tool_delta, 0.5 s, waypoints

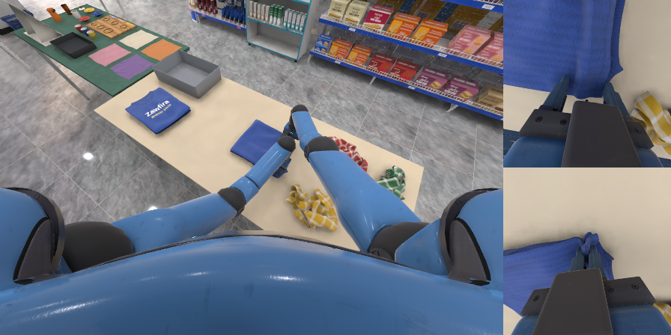R 221 788 587, 0 100 0, 82 0 -57, 12. L 125 776 405, -6 100 4, 82 7 -56, 66. Base. Head 0 62. Camera 810, 0 88 47, 100 0 0

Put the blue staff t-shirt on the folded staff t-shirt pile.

R499500502500500500494 L501502518504500500501 B500500500
